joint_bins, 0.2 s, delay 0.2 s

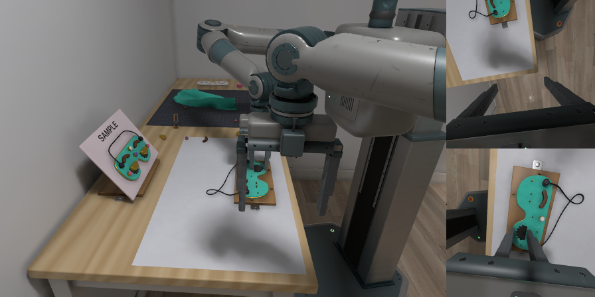R joints 97 8 -105 124 -92 74 37, 391 43 31, 0 0 -100, 98 -21 0, 34. L joints 125 74 -113 122 -77 94 -57, 457 424 183, 0 0 -100, -97 24 0, 128. Torso joints 621. Base. Camera 621 823 516, -13 -88 -47, -99 15 0

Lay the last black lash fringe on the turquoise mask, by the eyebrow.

133 139 131 131 135 130 118 68 128 128 128 128 128 128 128 255 128 128 128 128
